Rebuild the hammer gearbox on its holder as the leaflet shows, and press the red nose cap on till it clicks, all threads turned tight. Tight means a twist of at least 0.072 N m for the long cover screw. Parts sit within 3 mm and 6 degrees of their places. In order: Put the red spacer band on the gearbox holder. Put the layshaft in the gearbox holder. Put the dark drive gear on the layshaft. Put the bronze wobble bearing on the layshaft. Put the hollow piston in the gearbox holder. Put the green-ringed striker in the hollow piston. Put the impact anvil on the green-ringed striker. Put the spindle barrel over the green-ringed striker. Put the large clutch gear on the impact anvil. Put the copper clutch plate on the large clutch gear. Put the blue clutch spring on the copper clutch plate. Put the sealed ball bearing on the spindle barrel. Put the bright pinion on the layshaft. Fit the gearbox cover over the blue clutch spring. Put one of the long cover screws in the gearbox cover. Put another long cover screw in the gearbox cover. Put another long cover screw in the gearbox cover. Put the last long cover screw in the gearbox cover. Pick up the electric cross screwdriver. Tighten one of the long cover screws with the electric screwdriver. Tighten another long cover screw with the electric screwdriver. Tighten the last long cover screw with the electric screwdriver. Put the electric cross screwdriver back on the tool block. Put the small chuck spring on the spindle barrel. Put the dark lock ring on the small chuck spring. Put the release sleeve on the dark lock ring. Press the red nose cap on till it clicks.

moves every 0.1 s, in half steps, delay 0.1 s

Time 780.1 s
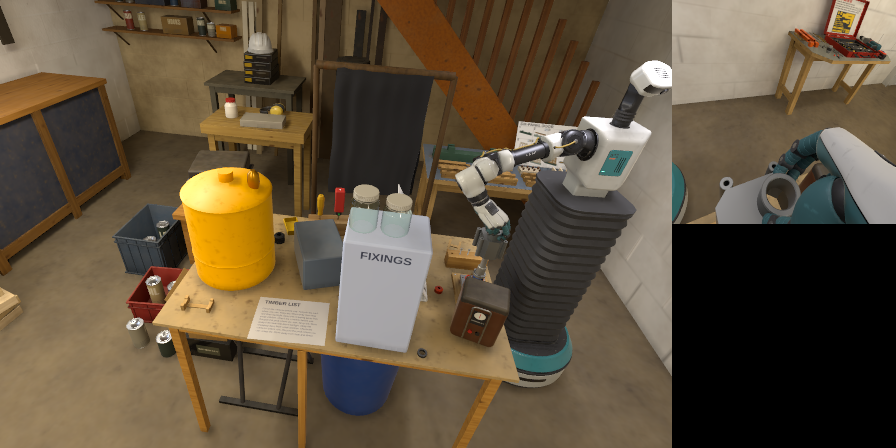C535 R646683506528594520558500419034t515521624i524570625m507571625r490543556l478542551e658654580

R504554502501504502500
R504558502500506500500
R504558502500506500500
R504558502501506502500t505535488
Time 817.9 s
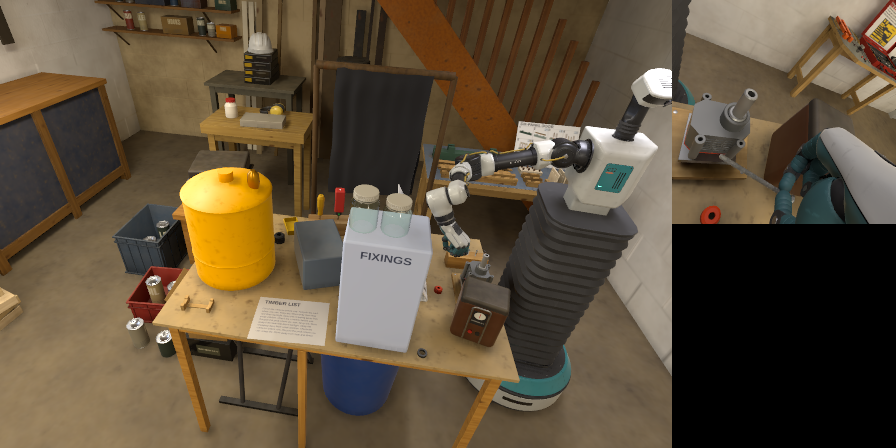C535 R614707505496600504578506438000t518538606i519551608m507545563r490543556l478542551e640657581

B449498510
B443498512
B438498512
B435497513
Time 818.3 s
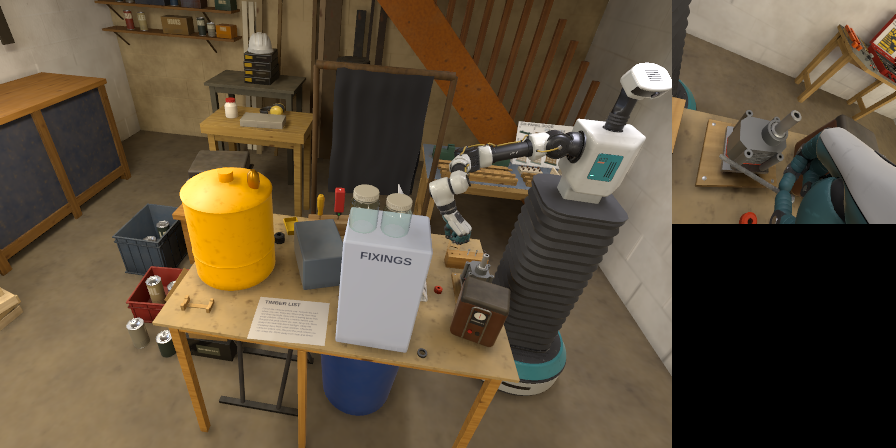C535 R621707524496600503580506440000t518538606i519551608m507545563r490543556l478542551e644657599

B431497514
B430497514
B431498513
B433498513
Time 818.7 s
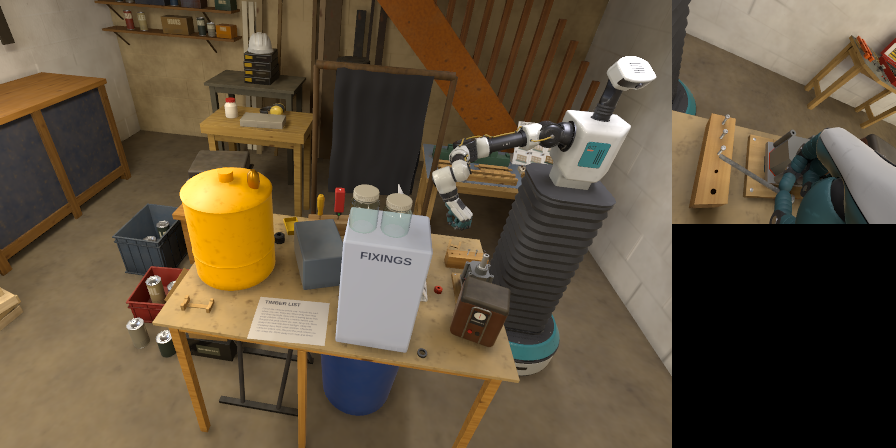C535 R629707547495600503582506443000t518538606i519551608m507545563r490543556l478542551e649657621

B437498513
B442497512
B448498510
B456498509
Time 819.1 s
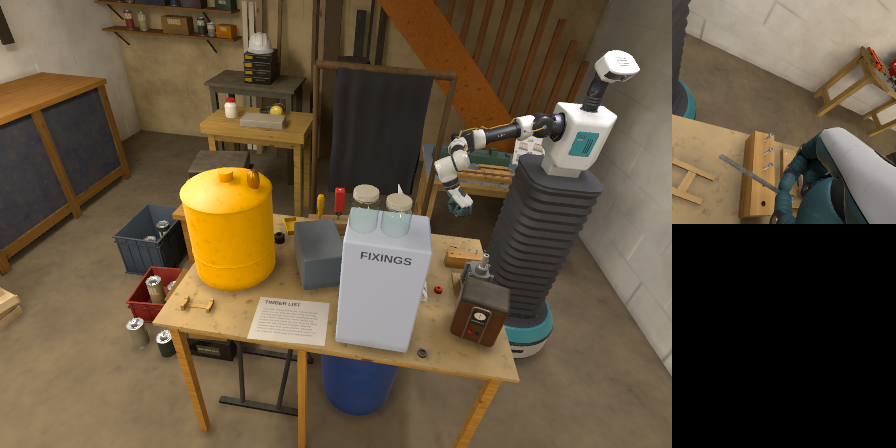C535 R635706568495600503584506446000t518538606i519551608m507545563r490543556l478542551e653657644

B465499507
B474499505
B483500503
hold
